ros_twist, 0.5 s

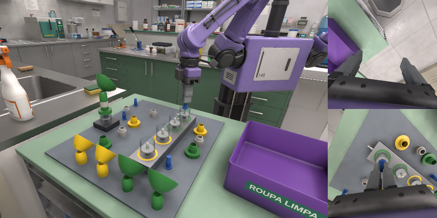R 234 -454 121, 0 1 -100, 99 12 0, 11. L 423 18 282, 0 0 -100, 0 100 0, 94. Base. Camera 810 -666 371, -88 19 -44, 20 98 4

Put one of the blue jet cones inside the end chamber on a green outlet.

right_twist: {linear: {x: 0.000, y: 0.000, z: -0.039}, angular: {x: 0.00, y: 0.00, z: 0.00}}
right_gripper: {position: 0.000}
left_twist: {linear: {x: 0.000, y: 0.000, z: 0.000}, angular: {x: 0.00, y: 0.00, z: 0.00}}
left_gripper: {position: 0.094}
cmd_vel: {linear: {x: 0.000, y: 0.000}, angular: {z: 0.000}}
